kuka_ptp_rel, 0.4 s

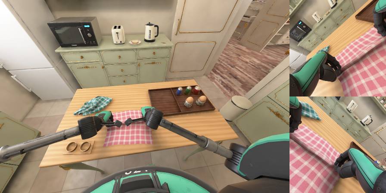R joints 16 31 -52 123 -1 -83 56, 376 -55 43, 2 0 -100, 100 5 2, 0, tips 15 44 122, 20 56 125, 4 56 124, -12 53 122, -28 55 110. L joints 45 60 -81 129 14 -68 78, 376 146 44, 2 -1 -100, -100 5 -2, 0, tips 16 -45 121, 21 -58 125, 4 -56 124, -12 -55 121, -28 -57 109. Torso joints 368. Base. Head -8 46. Camera 90 -11 565, 67 -10 -74, -14 -99 0

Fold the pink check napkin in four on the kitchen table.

R: PTP_REL {A1 0.23, A2 -0.06, A3 0.19, A4 0.19, A5 0.27, A6 -0.34, A7 -0.20}
L: PTP_REL {A1 0.13, A2 0.10, A3 0.13, A4 0.36, A5 0.21, A6 -0.30, A7 -0.07}
L: SET_thumb({thumb_x 0.1, thumb_y -1.4, thumb_z 0.0})
L: SET_middle({middle_x -0.1, middle_y 1.5, middle_z -0.4})
L: SET_little({little_x 0.9, little_y 0.7, little_z 0.0})
